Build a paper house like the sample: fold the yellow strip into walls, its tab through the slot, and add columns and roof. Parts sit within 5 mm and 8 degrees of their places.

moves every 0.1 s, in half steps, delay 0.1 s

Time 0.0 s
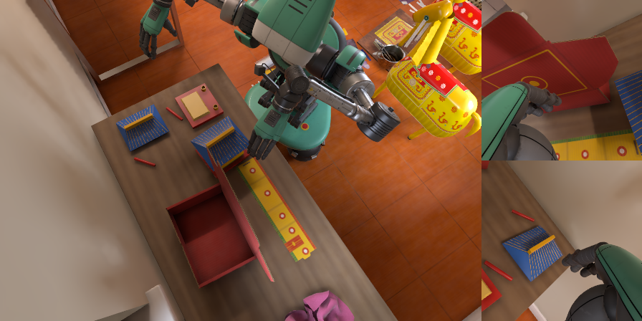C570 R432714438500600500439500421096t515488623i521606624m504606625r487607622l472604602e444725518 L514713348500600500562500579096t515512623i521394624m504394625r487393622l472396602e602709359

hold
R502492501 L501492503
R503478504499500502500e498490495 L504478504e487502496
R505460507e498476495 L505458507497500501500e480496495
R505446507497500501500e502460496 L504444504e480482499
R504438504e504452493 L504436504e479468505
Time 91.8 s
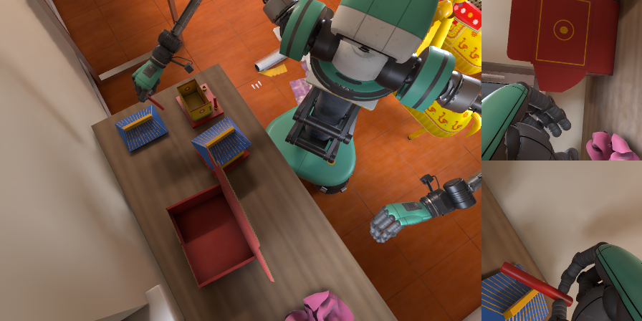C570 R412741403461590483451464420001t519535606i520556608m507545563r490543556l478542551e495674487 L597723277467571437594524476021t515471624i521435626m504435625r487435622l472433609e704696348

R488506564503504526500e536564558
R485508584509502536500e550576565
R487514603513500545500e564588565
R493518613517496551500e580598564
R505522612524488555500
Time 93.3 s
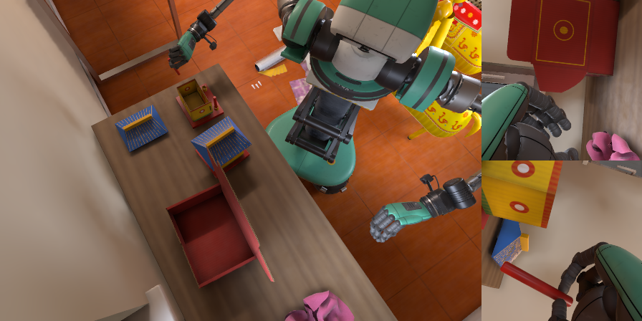C570 R432746444409529472523480405001t519535606i520556608m507545563r490543556l478542551e532687511 L597723277467570437594524476021t515471624i521435626m504435625r487435622l472433609e704696348

R626490480515458532500e472370457
R624492466513460529500e471398454
R607496460510462525500e470432462
R573512461506470519500e458468472
R539524466504478511500e447494480
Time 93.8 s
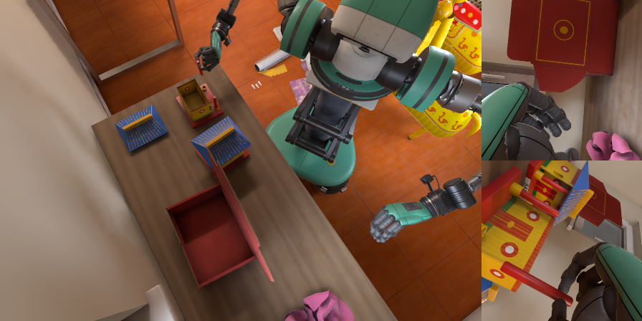C570 R459744437416512448553498415001t519535606i520556608m507545563r490543556l478542551e525665501 L597723277467570437594524476021t515471624i521435626m504435625r487435622l472433609e704696348

R510532476502488505500e444508483
R495528484e450508484
R493516492e470506489
Re488502496
hold
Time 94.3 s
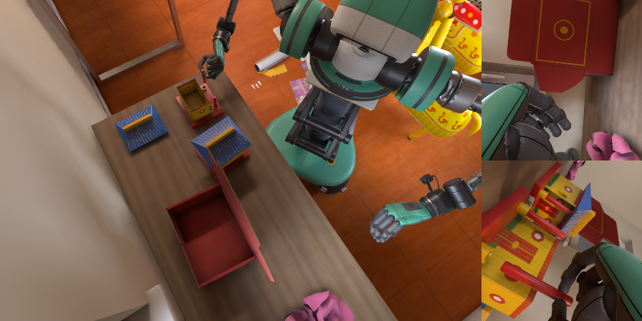C570 R460750433418510444557500418001t519535606i520556608m507545563r490543556l478542551e516666498 L597723277467570437594524476021t515471624i521435626m504435625r487435622l472433609e704696348

R502500501
hold
R497504496
R496510491496500498500
R494514490
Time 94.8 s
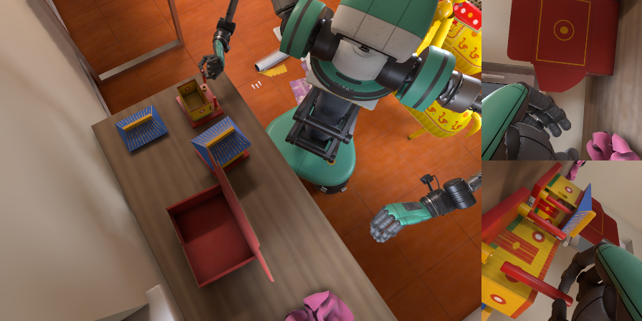C570 R459750432418510443557499418001t519535606i520556608m507545563r490543556l478542551e515667499 L597723277467570437594524476021t515471624i521435626m504435625r487435622l472433609e704696348

R495516493
R496512496498500499500
R499506497
hold
Ri500491494
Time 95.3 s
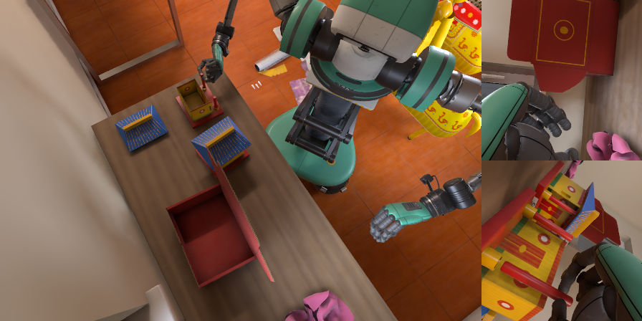C570 R458753431418510443557498418001t519535606i520556608m507545563r490543556l478542551e513670499 L597723277467570437594524476021t515471624i521435626m504435625r487435622l472433609e704696348

hold
hold
R500500500503500504500
R499500502505500507500
R500500500505500507500
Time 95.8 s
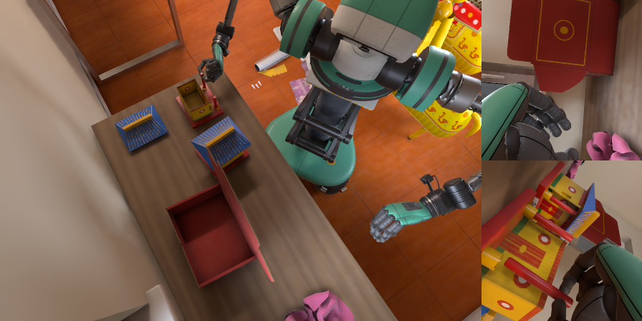C570 R458753431418509443557500418001t520535606i519555607m507545563r490543556l478542551e513670499 L597723277467570437594524476021t515471624i521435626m504435625r487435622l472433609e704696348

R500500500
hold
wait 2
R500500500499500502500
R500504500501500503500
R500506500503500504500
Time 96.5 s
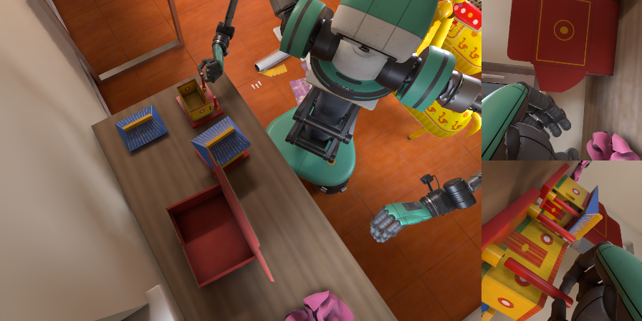C570 R458753431418508444557503418001t520535606i519555607m507545563r490543556l478542551e513670499 L597723277467570437594524476021t515471624i521435626m504435625r487435622l472433609e704696348

R500508500
R500508500
R499510502
R499510502
R500510500
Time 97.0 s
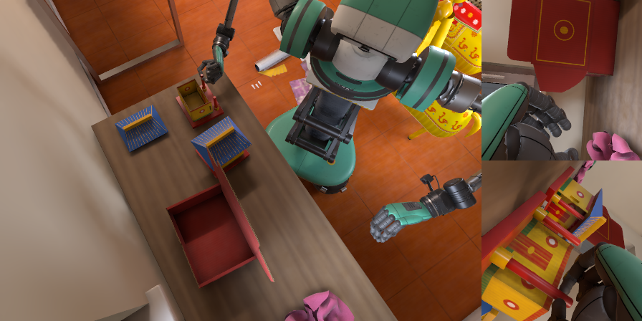C570 R458756431418507444557504418001t519535606i519555607m507545563r490543556l478542551e512672499 L597723277467570437594524476021t515471624i521435626m504435625r487435622l472433609e704696348

R501508498
R500508500
R500510500t500509496
R500510500
R500510500
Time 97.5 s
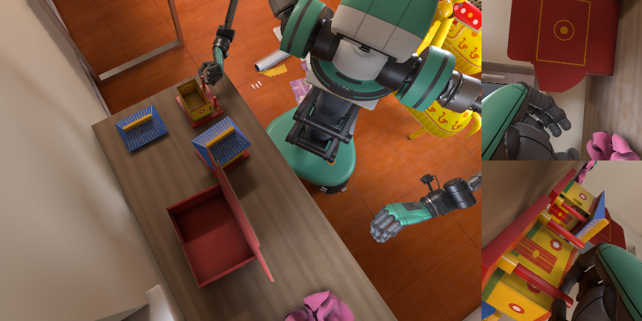C570 R458758431418508444557504418001t519534606i519555607m507545563r490543556l478542551e510674499 L597723277467570437594524476021t515471624i521435626m504435625r487435622l472433609e704696348

R499510502
R500508500
R500500500
hold
hold
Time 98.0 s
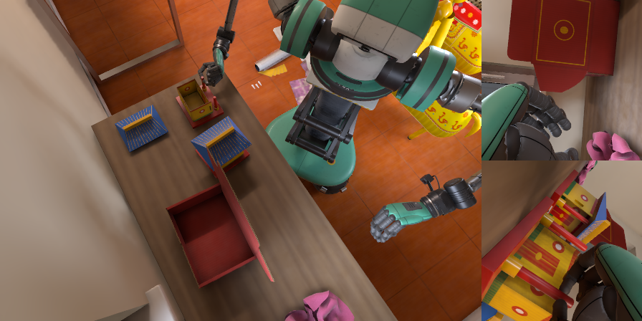C570 R458759431418508444557504418001t518535606i519556607m507545563r490543556l478542551e510674499 L597723277467570437594524476021t515471624i521435626m504435625r487435622l472433609e704696348

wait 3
Rt501508497i502492496
Rt500503499i500497499
Rt500499500i499500500
Ri499501500
Rt500498499i500502499
R502498501t500497500i500502499
R508492506t500495500i499505499m500500501
R519484512t500493501i499509500m500499505r500500503l500499501
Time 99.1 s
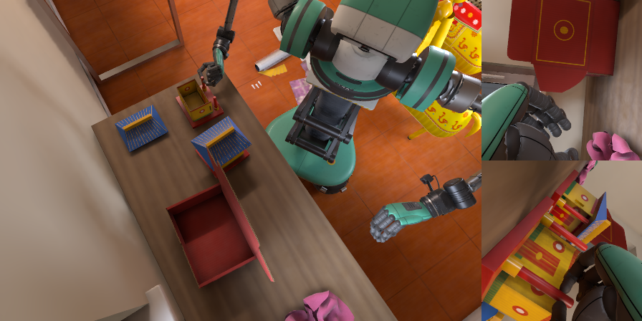C570 R459759431418508444557504418006t518531606i518559607m507545563r490543556l478542551e510674499 L597723277467570437594524476021t515471624i521435626m504435625r487435622l472433609e704696348

R532474521t499497500m500498507r500499504l501498505e521468497
R542468528t499499500m500499507r500496505l500498504e514454485
R538470526m500500506r500498505l501498506e506454479
R527478518r500500504e501468480
R512488508r500501503l501499504e500484491
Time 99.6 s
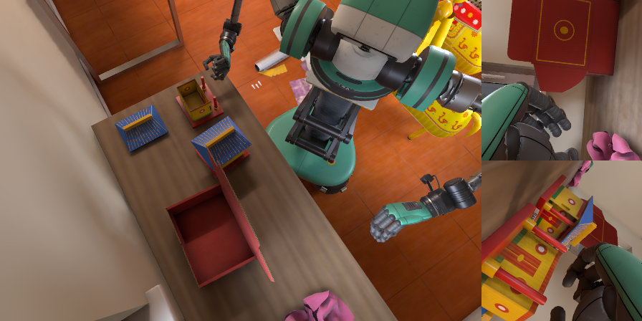C570 R467753437418508444557504418013t517527607i517567607m507543573r490540563l478539557e514664496 L597723277467570437594524476021t515471624i521435626m504435625r487435622l472433609e704696348

Rr500500502
Rm500500501l500500501
Rr500499501
hold
Rt500499501i500501503r500500501
Rt501494508i499509511m499501511r500499505l500500501
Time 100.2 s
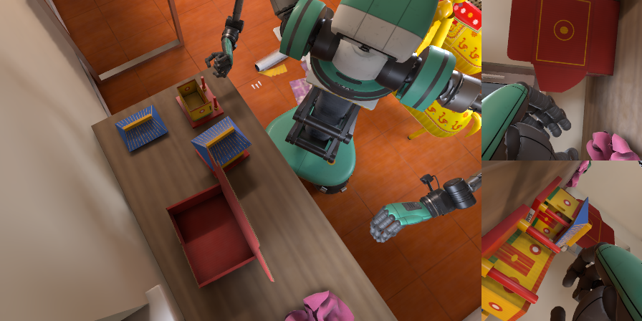C570 R467752437418508444557504418014t517527607i517568608m507543574r490540566l479539559e513664496 L597723277467570437594524476021t515471624i521435626m504435625r487435622l472433609e704696348

Rt500481516i500523517m498512532r499501524l501498514
Rt499470516i502531513m498540547r496526550l499510538
Rt500471508i504524505m498559537r497558549l494542546
Rt498480500i504512500m500543518r498559529l492564527
Rt498490498i502506499m500523501r500542505l495551506
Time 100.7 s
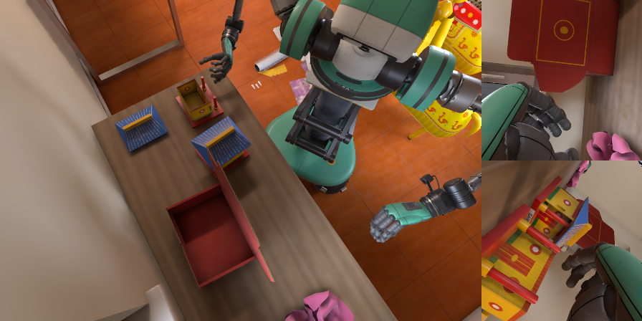C570 R467752437418508444557504418092t517492624i520602625m504596626r487588624l473576609e513664496 L597723277467570437594524476021t515471624i521435626m504435625r487435622l472433609e704696348

Ri501504499m500511499r501516498
Rr500508499l500507497
Rl500505497
Rt500502501i500499501m500499500r500500499l500501499
R496492498500502504500t500511501i500489501m500492500r500493500l500495503e498496495
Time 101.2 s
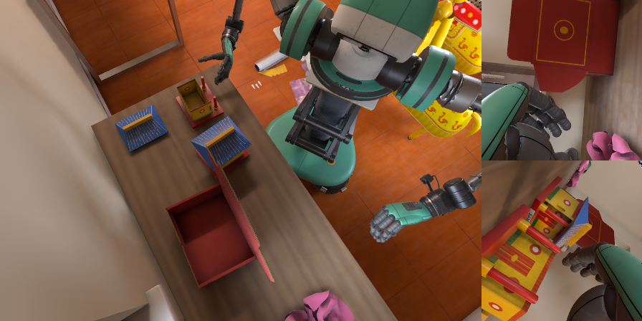C570 R467752437418508444557504418096t515488623i521606624m504606625r487606622l473601604e513664496 L597723277467570437594524476021t515471624i521435626m504435625r487435622l472433609e704696348

R487482494503506513500t500517501i500484501m500487500r500489500l500490505e496486489
R473466482508516524500m500487500r500488500l500489504e496474480
R456448471511524537500t500512500i500490500m500487500r500488500l500491502e497466474
R440436459515532541500t500512500i500488500m500488500r500488500l500490501e509470482
R427432445517538538500t500514500i500487500m500488500r500488500l500488500e522484500
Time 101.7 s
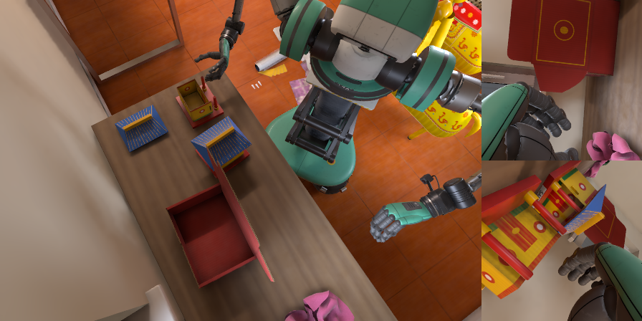C570 R459742432410492457541521411061t515509624i521585625m504586625r487588622l473585609e513658491 L597723277467571437594524476021t515471624i521435626m504435625r487435622l472433609e704696348

R419440435518540522500t500512500i500488500m500488500r500488500l500488500
R413456428515536501500t500509500i500495500m500488500r500488500l500495500
R411476427514526476500t500502500i500495500m500495500r500495500l500497500
R413494428513518455500t500502500m500496500r500495500
R420508436511508443500i500498500m500499500
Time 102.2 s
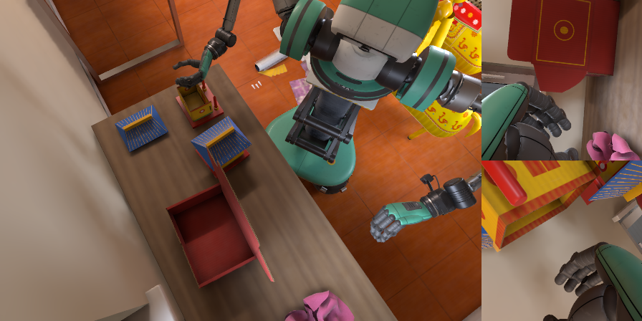C570 R437733416402501481518534408037t515521624i521572625m504573625r487574622l472574609e513658491 L597723277467570437594524476021t515471624i521435626m504435625r487435622l472433609e704696348

R428514442508502435500t501507499i500496500m500498500e462510483
R434518454509498433500t500501500i500499500m500499500e456542503
R435520461509494433500t500506499i500496499m500498500e445576513
R437522464509490433500t500498500i500501500m500500501e430596505
R438524467511490434500m500501500e417598479
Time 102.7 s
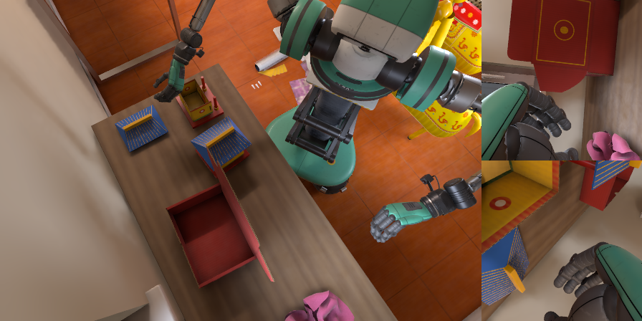C570 R421740404418554481538526411029t515526624i521569625m504570625r487572622l472574609e500670490 L597723277467570437594524476021t515471624i521435626m504435625r487435622l472433609e704696348

R440524468512488435500m500501500e409590450
R442526469512486435500
R444524474512486441500
R450524479510486449500
R455526487511490456500
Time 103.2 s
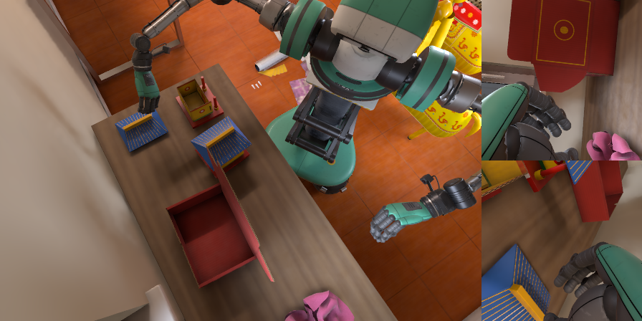C570 R409747396459589480559509420033t515523624i521571625m504571625r487572622l472574609e479695471 L597723277467570437594524476021t515471624i521435626m504435625r487435622l472433609e704696348

R464538491509492464500
R473548491508494470500
R487544491506494483500
R496532496
R498516504
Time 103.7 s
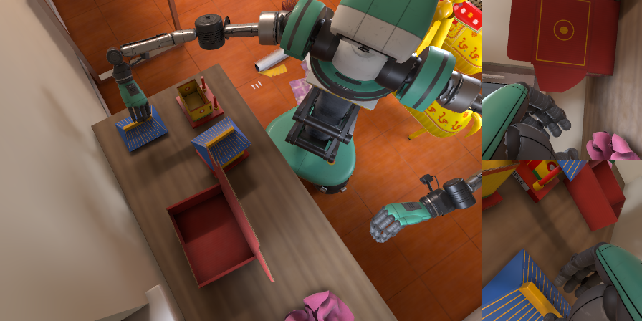C570 R404757394481597483565499424033t515523624i521571625m504571625r487572622l472574609e472710446 L597723277467571437594524476021t515471624i521435626m504435625r487435622l472433609e704696348

hold
R499500502
hold
hold
R500506500i500499500r500499500l500499500
R503514499t500505500i500497500m500498500r500494500l500494500
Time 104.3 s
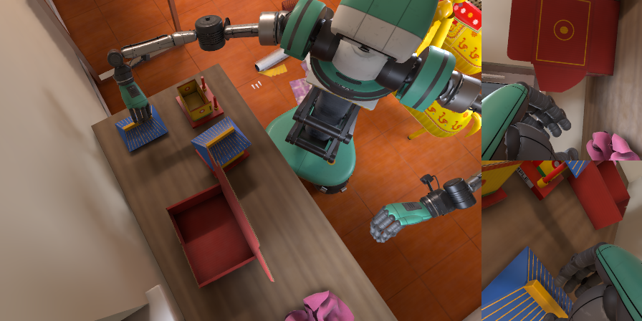C570 R404758394480597483564500423033t515523624i521571625m504571625r487572622l472574609e473711446 L597723277467570437594524476021t515471624i521435626m504435625r487435622l472433609e704696348

R504524497t500503501i500495500m500495500r500495500l500495500
R502528496499500502500t500503500i500495500m500495500r500495500l500495500
R501526498i500499500m500498500r500498500
R500518500t500505499i500498500m500499500r500495500l500495500
R502508501t499501500i500498500m500498500r500498500l500498500
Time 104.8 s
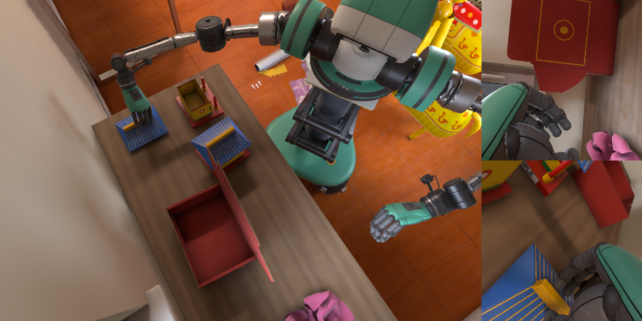C570 R404764393479596483564500423024t516527624i521566625m504567625r487565622l472567609e473713446 L597723277467570437594524476021t515471624i521435626m504435625r487435622l472433609e704696348

Rt499503501i500495500m500495500r500495500l500495500
R500500500t500502501i500495500m500495500r500495500l500495500
Rt500504500i500495500m500495500r500494500l500495500
R500500500t500506500i500495500m500495500r500494500l500495500
Rt500506500i500495500m500495500r500494500l500495500
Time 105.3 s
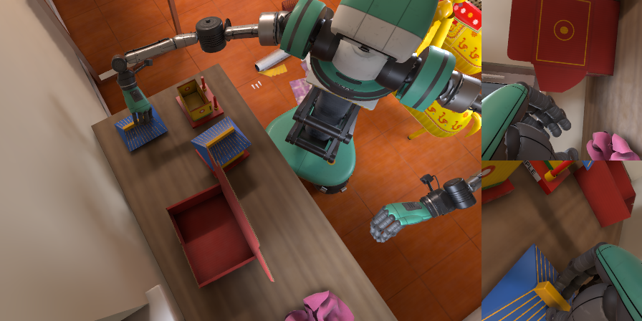C570 R404764393479596483564500423014t515532625i521560626m504561625r487557622l472560609e473713446 L597723277467570437594524476021t515471624i521435626m504435625r487435622l472433609e704696348

Rt500503500i500494500m500495500r500494500l500494500
Rt500499500i500499500m500495500
Rt500500499i500500499m500494500r500499499
Rt500507498i500495498m500499499r500498499l501497500
Rt501514497i500492498
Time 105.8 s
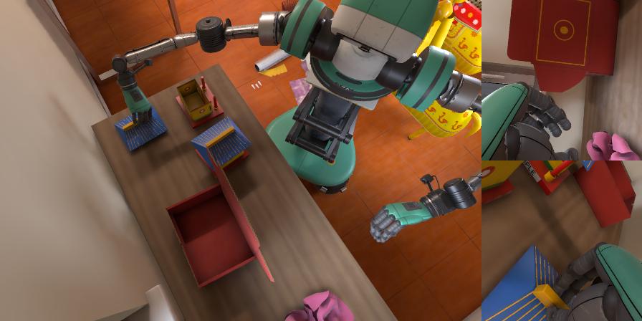C570 R405764393479596483564500423010t515531625i521557626m504554626r487552622l472553609e473713446 L597723277467570437594524476021t515471624i521435626m504435625r487435622l472433609e704696348

Rt501519495i500490498m500499498r501498499
Rt501519494i499490497m500497498r501498499
Rm500496498
Rt501517494i499489496
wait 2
R500494500 L487500512499504502500
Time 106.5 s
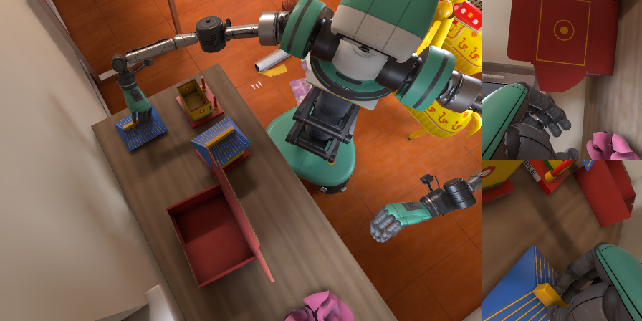C570 R405764393479596483564500423007t515534625i522556626m504555625r488551621l473551609e473713446 L597723277467570437594524476021t515471624i521435626m504435625r487435622l472433609e704696348

R500484500 L470498525497510501500
R500464500 L443498547496520503500
R500448500500502500500 L423498564496528504500
R504432500500506500500 L408500577493534505500
R510424498500514500500 L403500581490534506500
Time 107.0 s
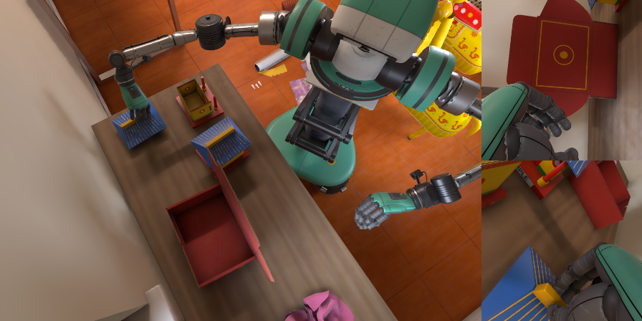C570 R405755393479596483563500422007t515534625i522556626m504556625r488551621l473551609e473710449 L582723289454567442588525459021t515471624i521435626m504435625r487435622l472433609e699703341

R517422497499526502500 L401498582489534508500
R525426495499536502500 L402500585489534508500e439558452
R532430494499544502500 L402500585487534507500e430554452
R536432491497548501500 L402502585487534509500e422552454
R536442491498550499500 L402502585487532509500
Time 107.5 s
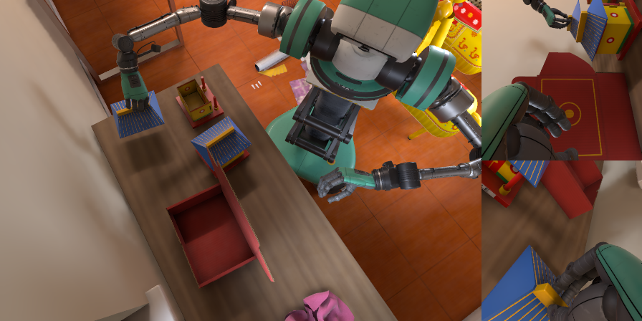C570 R411737393474596491536501407007t515534625i522556626m504556625r488551621l473551609e477698468 L556722310435558452571524433021t515471624i521435626m504435625r487435622l472433609e684717329

R536454491498550499500i499488495r500499500 L400504584484532510500
R537468489499550502500e533442546 L400502584482530509500
R536480491499550502500 L402504585482530509500
R536486491497550501500 L403504586481528511500
R535490493498550499500 L402506585480528513500
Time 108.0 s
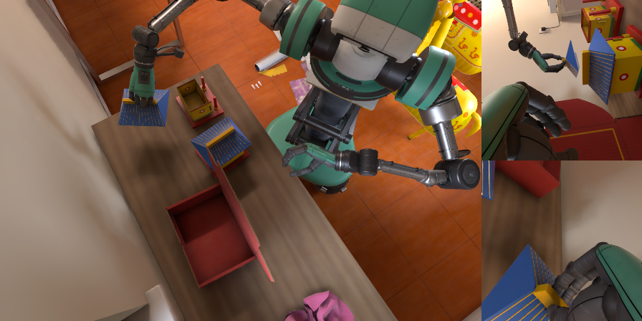C570 R420729391472596503494501400007t515534625i522556626m504556625r488551622l473551609e485683479 L530723332419546463549517415021t515471624i521435626m504435625r487435622l472433609e659728321

R536490491500550500500 L402506585480528513500e394518492
R534490490500550500500 L403506583479526512500
R534490490499550502500 L403506583476526513500
R534490490499550502500 L402508585476524513500
R533490492499552502500 L402508585475524514500
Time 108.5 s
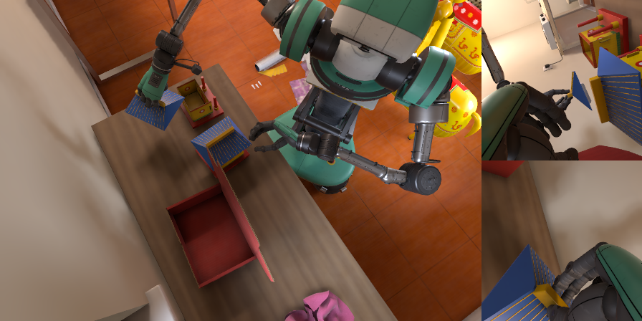C570 R429727389475596514453501412007t515534625i522556626m504556625r488551622l473551609e489672479 L505724353408532475527503404021t515471624i521435626m504435625r487435622l472433609e631731321

R533490492500552500500 L404510584475522514500
R533490492500548500500e496478476 L408510581475520514500
R530492493500544500500 L413508575478518513500
R522494496499534502500 L434506556484514510500
R515496496498524499500 L455504536487510507500
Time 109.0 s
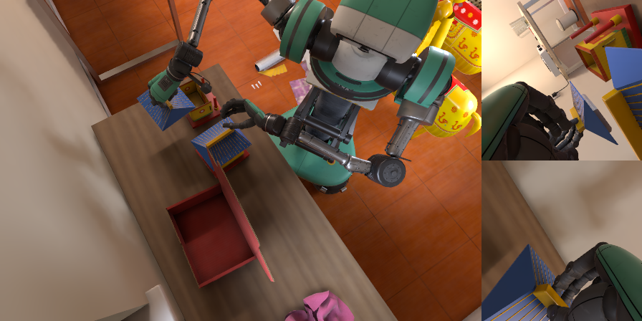C570 R436726388481596523423500436007t515534625i522556626m504556625r488551622l473551609e488667474 L482725373402517486511486402021t515471624i521435626m504435625r487435622l472433609e608730329

R508496497500512500500t502517495 L479504516
hold
hold
hold
hold
